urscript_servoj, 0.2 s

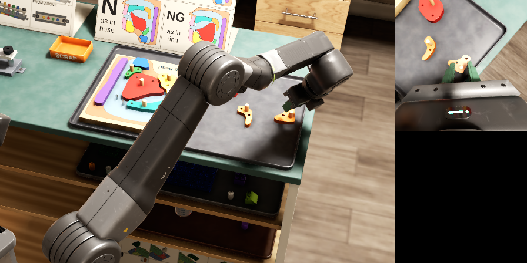R joints 10 58 41 31 76 -84, 766 -70 61, 20 47 -86, 92 -38 0, 30. Torso joints 361. Base. Camera -416 -621 1168, 59 43 -69, 60 -80 2
servoj([0.1781, 1.0089, 0.7169, 0.5420, 1.3229, -1.4693])
rq_move(187)
set_torso([0.361])
set_base([0.000, 0.000, 0.0000])

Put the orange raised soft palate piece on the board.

servoj([0.1780, 1.0209, 0.7261, 0.5449, 1.3050, -1.4805])
set_base([0.000, 0.000, -0.0001])
